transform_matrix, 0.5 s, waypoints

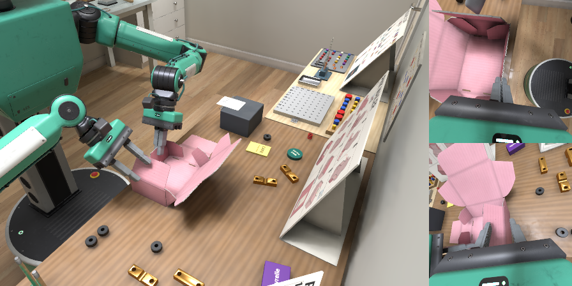R 600 -91 109, 62 27 -73, 13 -96 -25, 42. L 545 42 46, 13 -46 -88, -99 -2 -13, 2. Base. Camera 1023 -470 632, -38 68 -63, 86 51 2
right matrix: 0.773 0.129 0.621 0.600 -0.060 -0.960 0.274 -0.091 0.631 -0.249 -0.735 0.109; gripper: 0.042
left matrix: -0.041 -0.991 0.128 0.545 -0.886 -0.024 -0.464 0.042 0.463 -0.132 -0.877 0.046; gripper: 0.002
base: 0.000 0.000 0.000

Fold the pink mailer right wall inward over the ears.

right matrix: 0.755 0.184 0.630 0.604 -0.110 -0.911 0.397 -0.097 0.647 -0.369 -0.668 0.080; gripper: 0.048
left matrix: -0.224 -0.847 0.482 0.524 -0.891 -0.022 -0.453 0.039 0.394 -0.531 -0.750 0.040; gripper: 0.019
